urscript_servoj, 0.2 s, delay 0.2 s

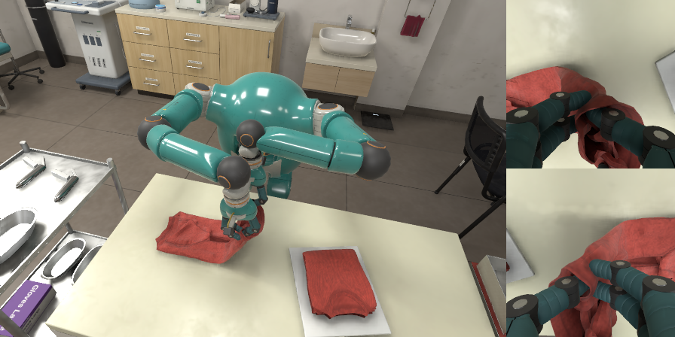R joints 129 33 -72 70 -75 97 -23, 536 47 896, -11 7 -99, 0 -100 -7, 0, tips 0 -6 143, 12 6 144, -12 6 145. L joints 129 51 -71 114 -79 98 165, 434 48 898, 9 7 -99, 29 95 10, 0, tips 0 5 141, 12 -7 144, -12 -7 145. Torso joints 321. Base. Camera 1024 155 1545, -75 -14 -64, -22 97 5
servoj([2.2533, 0.5699, -1.2646, 1.2208, -1.3061, 1.6868, -0.3938]) # right
rq_move(255) # right
set_thumb([0.000, -0.006, 0.143]) # right
set_index([0.012, 0.006, 0.144]) # right
set_middle([-0.012, 0.006, 0.145]) # right
servoj([2.2513, 0.8938, -1.2404, 1.9926, -1.3751, 1.7090, 2.8832]) # left
rq_move(255) # left
set_thumb([0.000, 0.005, 0.141]) # left
set_index([0.012, -0.007, 0.144]) # left
set_middle([-0.012, -0.007, 0.145]) # left
set_torso([0.321])
set_base([0.000, 0.000, 0.0000])

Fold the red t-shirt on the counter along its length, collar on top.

servoj([2.2271, 0.7104, -1.2193, 1.3380, -1.2711, 1.6819, -0.4072]) # right
set_thumb([0.000, 0.016, 0.130]) # right
set_index([0.012, -0.010, 0.136]) # right
set_middle([-0.012, -0.011, 0.136]) # right
servoj([2.4143, 0.7673, -1.3693, 1.8682, -1.3007, 1.6830, 2.8964]) # left
set_thumb([0.000, -0.014, 0.130]) # left
set_index([0.012, 0.010, 0.136]) # left
set_middle([-0.012, 0.010, 0.136]) # left
set_base([0.000, 0.000, 0.0001])
